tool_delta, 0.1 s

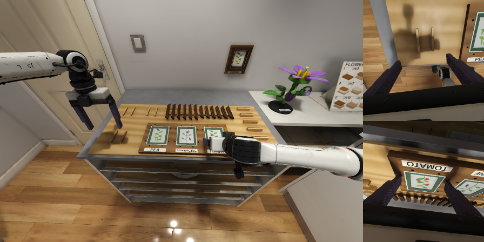R 170 459 356, 1 73 68, -100 -1 3, 110. L -335 378 374, 1 99 -10, 100 0 6, 115. Base. Head 3 43. Camera 502, 0 68 73, 100 0 0

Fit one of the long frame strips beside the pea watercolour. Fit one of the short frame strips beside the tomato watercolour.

R497500497500500500500 L501507501500500500460 B500500500
